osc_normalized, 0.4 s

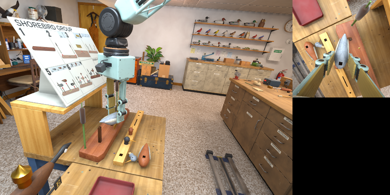R 970 -293 956, -1 0 -100, 86 -51 -1, 44. Camera 780 215 1254, 12 -92 -37, -98 -17 9

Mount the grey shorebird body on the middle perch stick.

[0.255, 0.159, 0.022, -0.004, -0.002, 0.665, 0.61]
